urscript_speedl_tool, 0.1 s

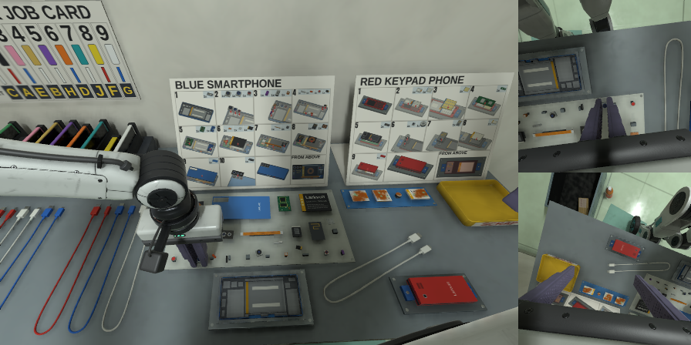R 439 269 217, 0 100 0, -97 0 -26, 128. L -128 486 204, 0 100 0, -100 0 -7, 11. Base. Camera 521, 0 73 69, 100 0 0

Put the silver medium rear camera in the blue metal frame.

speedl(in_tool([0.000, 0.000, 0.000, 0.00, 0.00, 0.00]), a=5) # right
rq_move(0) # right
speedl(in_tool([0.099, -0.159, -0.008, 0.00, 0.00, 0.00]), a=5) # left
rq_move(239) # left
set_base([0.000, 0.000, 0.00])
